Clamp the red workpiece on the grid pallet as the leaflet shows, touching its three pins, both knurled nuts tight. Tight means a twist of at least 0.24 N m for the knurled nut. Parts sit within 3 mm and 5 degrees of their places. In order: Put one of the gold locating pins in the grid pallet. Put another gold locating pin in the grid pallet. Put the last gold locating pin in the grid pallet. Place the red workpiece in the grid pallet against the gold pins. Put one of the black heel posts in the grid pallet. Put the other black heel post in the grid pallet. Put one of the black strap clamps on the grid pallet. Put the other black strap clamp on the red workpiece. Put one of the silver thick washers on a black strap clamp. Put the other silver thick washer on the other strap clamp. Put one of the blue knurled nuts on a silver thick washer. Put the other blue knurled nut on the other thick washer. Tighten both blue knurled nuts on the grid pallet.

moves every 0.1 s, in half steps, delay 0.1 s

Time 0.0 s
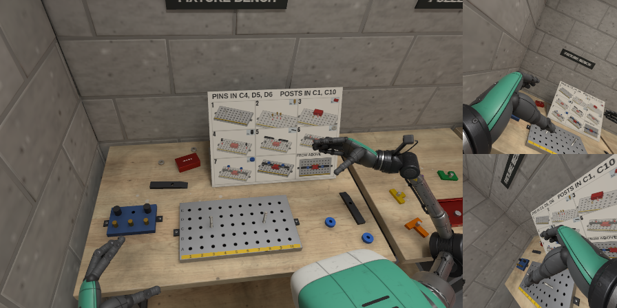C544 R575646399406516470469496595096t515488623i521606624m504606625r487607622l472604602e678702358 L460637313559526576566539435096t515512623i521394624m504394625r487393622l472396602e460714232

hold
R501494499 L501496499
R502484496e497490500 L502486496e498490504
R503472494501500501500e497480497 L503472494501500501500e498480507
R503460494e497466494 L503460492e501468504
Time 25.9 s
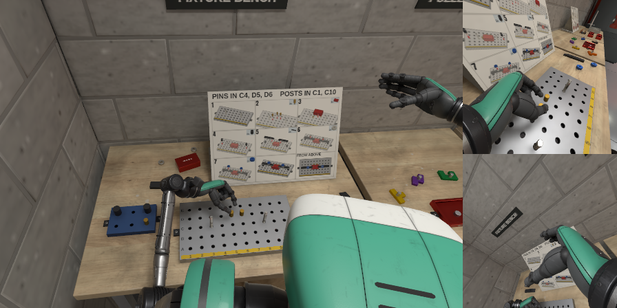C544 R601593406403516517517496598096t515488623i521606624m504606625r487607622l472604602e665648317 L508695393561570463445503416014t515474625i516434626m507457566r490458558l478459553e460697315

L431458491507500513500l501501504
L400488485511500517500r500499504l500500503
L382512483512500521500m500500502r500500502l500500502e457484469
L375522482514500523500m499500502r500500502
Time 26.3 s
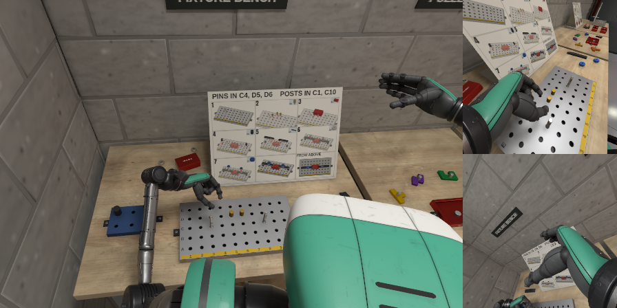C544 R601593406403516517517496599096t515488623i521606624m504606625r487607622l472604602e665648317 L488692390552580469445503416016t515475625i515431626m507457570r490458564l478460557e451693312

L376522483514500523500r500501502
L376524483515500524500m500500502l501500501
L376524483514500526500m500500502
L375524482514500526500m500500502
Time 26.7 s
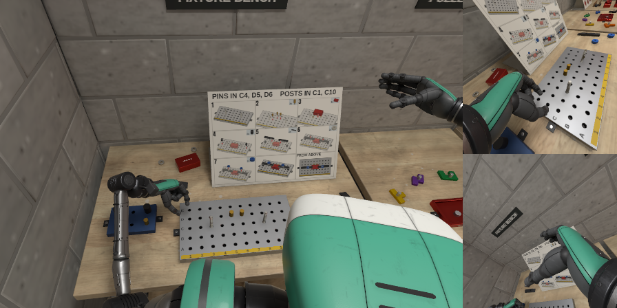C544 R601593406403516517517496598096t515488623i521606624m504606625r487607622l472604602e665648317 L462697387538590478446502416016t515475625i516431626m506457573r490459566l479460559e443689304

L379524483514500523500l500501501
L396528486511500520500
L420534488508500517500
L455542493
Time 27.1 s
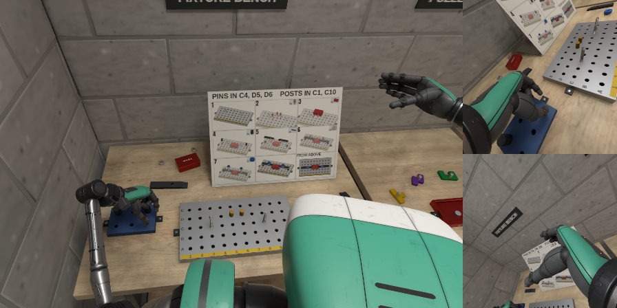C544 R601593406403516517517496598096t515488623i521606624m504606625r487607622l472604602e665648317 L439704384525596486446501416016t515475625i516431626m506457574r490460566l478461559e438685299

L486542497
L500528500
hold
L500500500501500501500
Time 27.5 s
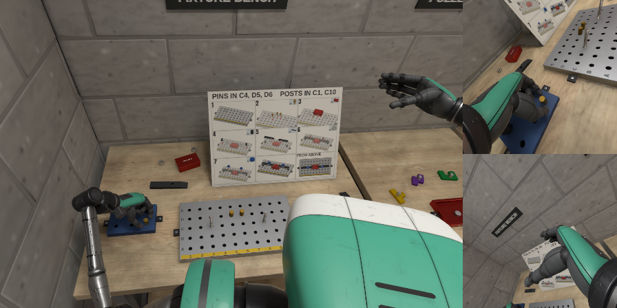C544 R601593407403516517517496598096t515488623i521606624m504606625r487607622l472604602e665648317 L437710384523596486446501416016t515475625i516431626m506457574r490460566l478461560e439686298

hold
Lt500496500i500505500
L503498500t500494500i500507500
L504498502t500494500i500507500
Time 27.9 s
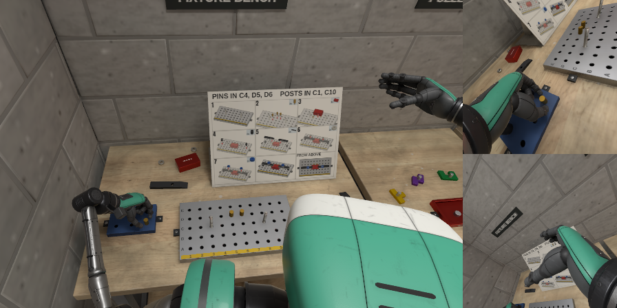C544 R601593406403516517517496598096t515488623i521606624m504606625r487607622l472604602e665648317 L437709384523596487446501416011t515472625i516435626m506457574r490460566l478461560e439687297

Lt500495499i500508499
Lt500495500i501508500
Lt500495500i501507500
Lt500498499i500503499
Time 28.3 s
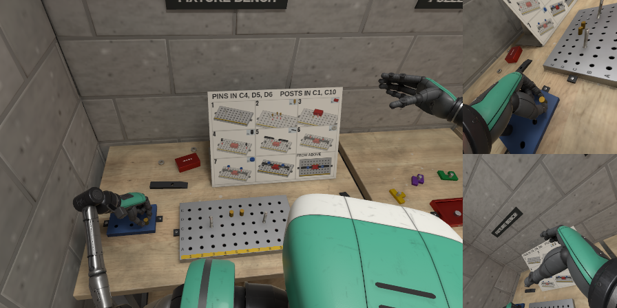C544 R601593406403516517517496598096t515488623i521606624m504606625r487607622l472604602e665648317 L438709384523596487446501416004t515468625i516441627m506457574r490460566l478461560e439687298

Lt501494498i501507497m500500499r500500499l501499499
Lt501489496i502511495m500500497r500500497l501499497
L500498500t501488496
L500492500t501487496i502512496m500500497r500500497
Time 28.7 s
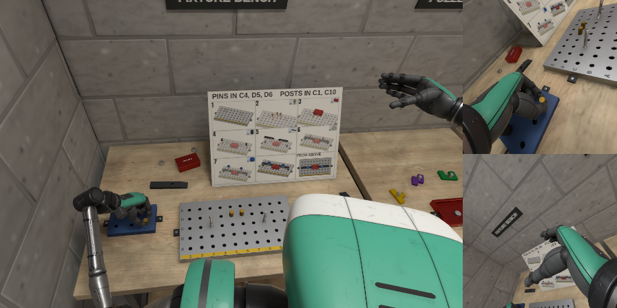C544 R601593406403516517517496598096t515488623i521606624m504606625r487607622l472604602e665648317 L438709384523596487446501416003t515467624i516443625m506457572r490459563l479460557e439687298

L500478500m500500497r500500497l501500498
L504466499500502500500m500500497l501500498
L521458499500514500500m500500497r500500497l500500498
L545454501500528500500m500500497r500499497l500500498
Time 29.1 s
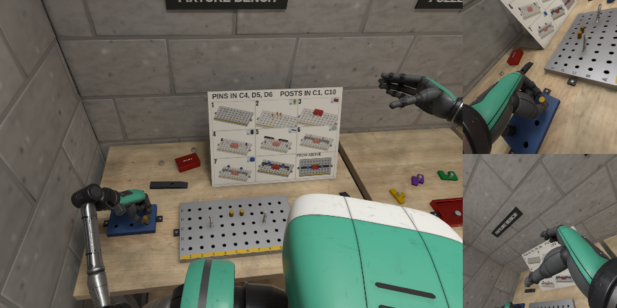C544 R601593406403516517517496598096t515488623i521606624m504606625r487607622l472604602e665648317 L439703384522596486442501418002t515467624i516443626m506457568r490460561l479460555e438685299

L581452503500550500500e477468533
L609452501500568500500m500500497r500499497l500499498e465446542
L623452498500576500500e466436554
L629452499499578499500e481438570
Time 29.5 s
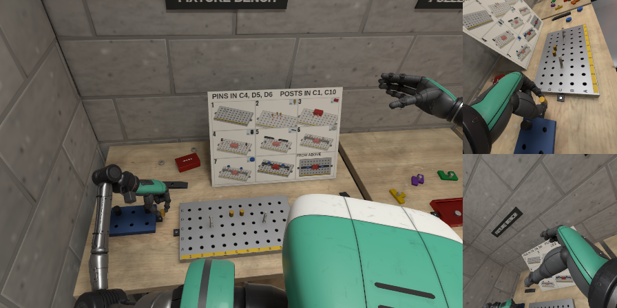C544 R601593406403516517517496598096t515488623i521606624m504606625r487607622l472604602e665648317 L460693384513597478413500451002t515467624i516443626m506456565r490459557l478459552e432675308

L630454497500578497500m500499498r500499499l500499499e500446586
L629452499500578497500e518454597
L627456497500578497500e537460603
L622464497500576497500e550462602
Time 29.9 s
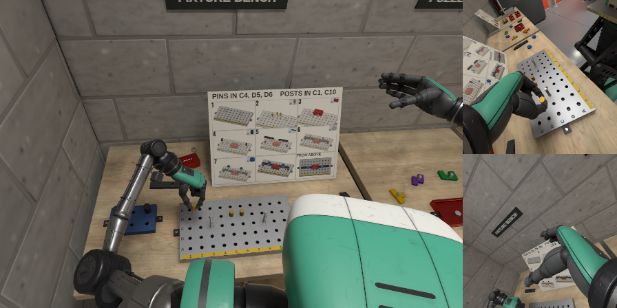C544 R601594407403516517517496598096t515488623i521606624m504606625r487607622l472604602e665648317 L486684383499597474400500507003t515467624i516443626m506455563r490458557l478459552e435665328

L599494497500562497500e545470576
L569532497501542499500e533486546
L537570498501522499500e518508513
L513592499e507522493
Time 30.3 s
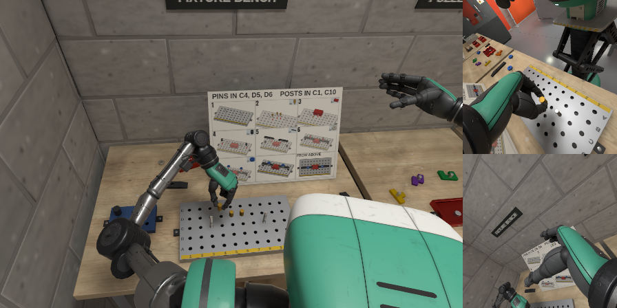C544 R601594407403516517517496598096t515488623i521606624m504606625r487607622l472604602e665648317 L501689383490597477408500540003t515467624i516443626m506455563r490458557l478459551e443662339

L501584499
L499558499
L500530500
hold
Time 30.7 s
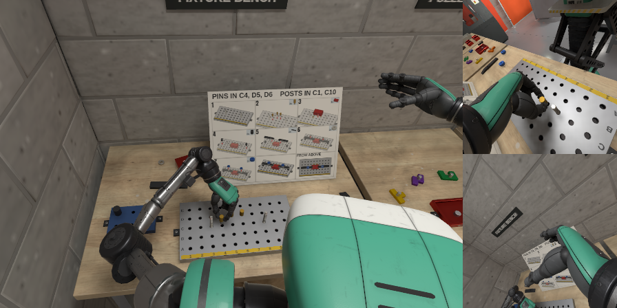C544 R601593407403516517517496598096t515488623i521606624m504606625r487607622l472604602e665648317 L502702383491597477408501540003t515467624i516443626m506455563r490458557l478459551e443666337

hold
L499498499
hold
L502498496499500499500
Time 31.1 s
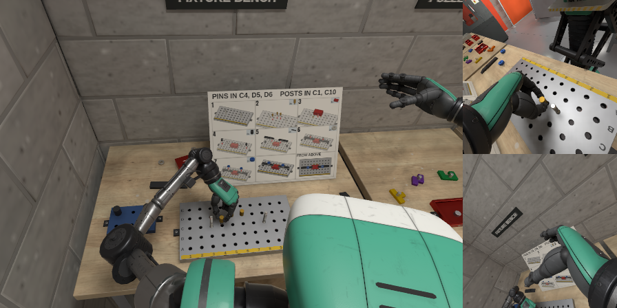C544 R601593406403516517517496598096t515488623i521606624m504606625r487607622l472604602e665648317 L501703383491597477408501540003t515467624i516443626m506455563r490458557l478459551e443666336

L503500494t502488497r500499499l500500499
L503504494497500500500
L501506499
L500508500
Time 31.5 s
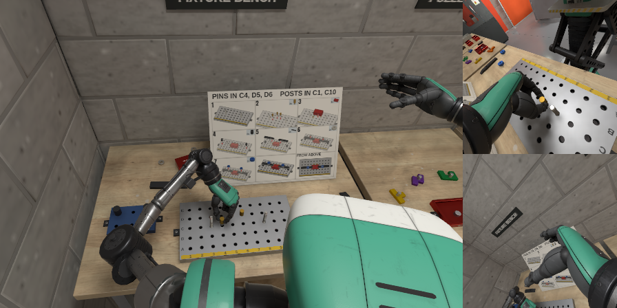C544 R601593406403516517517496598096t515488623i521606624m504606625r487607622l472604602e665648317 L502703382491597475408502540003t516467624i516442626m506455563r490457556l478459551e443667336

L500506500
L500506500
L500508500
L500510500
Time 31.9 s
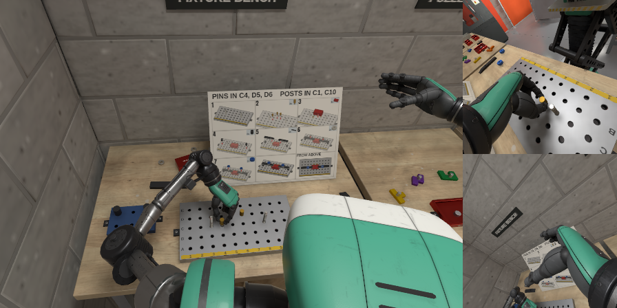C544 R601593406403516517517496598096t515488623i521606624m504606625r487607622l472604602e665648317 L502705382491596475408502540003t516467624i516442626m506455563r490457556l478459551e443667336

L500512500
L500512500
L500512500
L499508499
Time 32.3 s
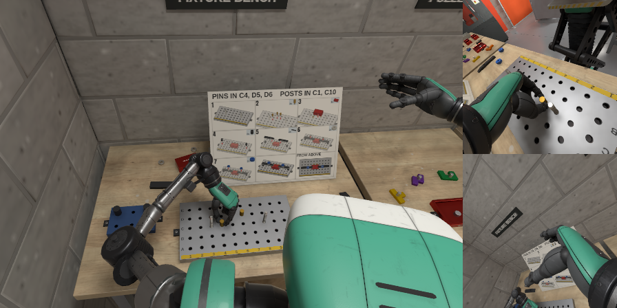C544 R601593406403516517517496598096t515488623i521606624m504606625r487607622l472604602e665648317 L502708382492597475408502540003t516467624i516442626m506455563r490457556l478459551e444668336

hold
hold
Lt501491498i501509497
Lt500497499i500503499
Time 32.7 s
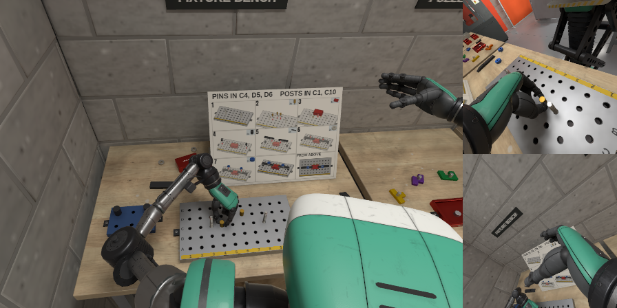C544 R601593406403516517517496598096t515488623i521606624m504606625r487607622l472604602e665648317 L502708382492597475408502540003t516467624i516442626m506455563r490457556l478459551e444668336

Lt500501500i500499500
Lt500501500i500499500
Lt500502500i500498500
Lt500502500i500498500
Lt500506500i499493500m500500502r500501501l500501501
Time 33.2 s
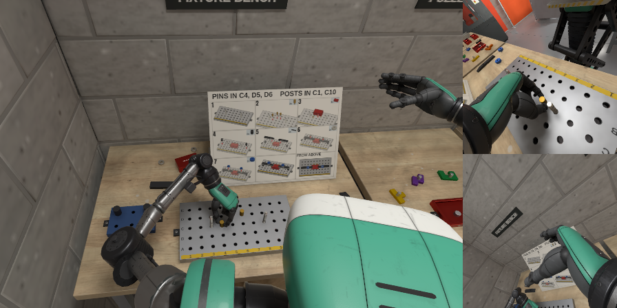C544 R601593406403516517517496598096t515488623i521606624m504606625r487607622l472604602e665648317 L502708382491597475408502540006t515469625i516440626m506455563r490457556l478459551e444668336

Lt500506500i499492500m500501505r500501502
Lt500504500m500501504r500502506l500501504
Lm500501507r500501504l501501504
Lr500503505l501501506
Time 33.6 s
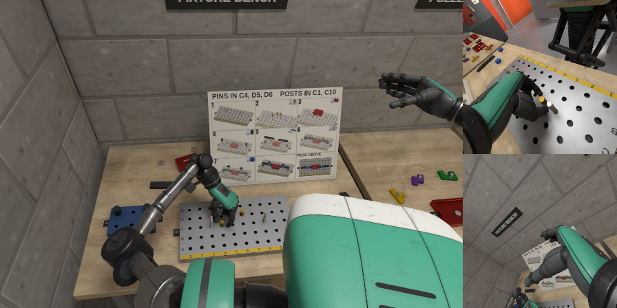C544 R601593406403516517517496598096t515488623i521606624m504606625r487607622l472604602e665648317 L502708382491597475408502540015t515474625i515432626m506456567r490459559l478460553e444668336

Li500500499m500500505r500502504
Li500501499l501501504
Lm500500502l500500502
L501496499r500499501
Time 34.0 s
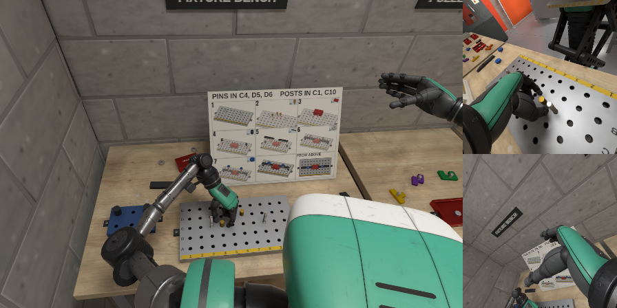C544 R601593406403516517517496598096t515488623i521606624m504606625r487607622l472604602e665648317 L502708382491597475408502540015t515474625i515432625m506457573r490461564l479461559e444668336

L501478499r500499501l500500501
L498460504500496500500r500499501
L488462525499478499500r500499501
L475478546497456497500
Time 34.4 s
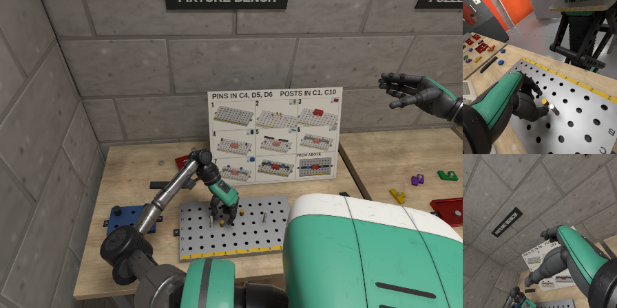C544 R601593406403516517517496598096t515488623i521606624m504606625r487607622l472604602e665648317 L501702384493596475406502534015t515474625i515432625m506457574r490460565l478461560e443666336

L463492566496438496500
L457498574496428496500
L456500578496424496500
L456500578496424496500e481490485
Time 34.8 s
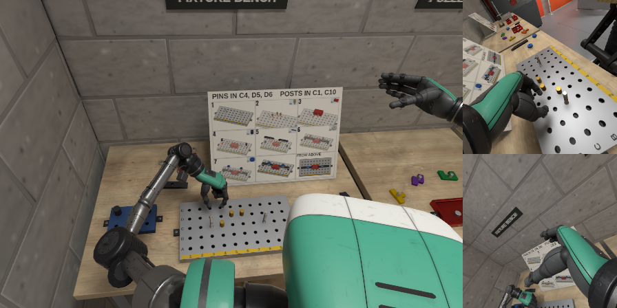C544 R601593407403516517517496598096t515488623i521606624m504606625r487607622l472604602e665648317 L494701399510595471401506485015t515474625i515432625m506457574r490459566l478461560e440665333

L456500578496424496500
L456498578496422496500
L456500578496422496500
L456500575497424497500
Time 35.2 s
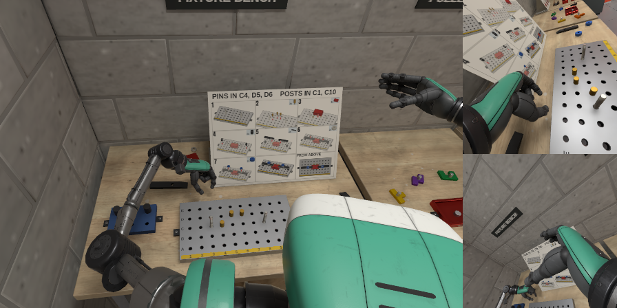C544 R601593406403516517517496598096t515488623i521606624m504606625r487607622l472604602e665648317 L485701416528593477424507435015t515474625i515432625m506457574r490459566l478461560e437664331

L456500575497424497500
L459500575497422497500
L460500577496422496500
L462498576496422496500
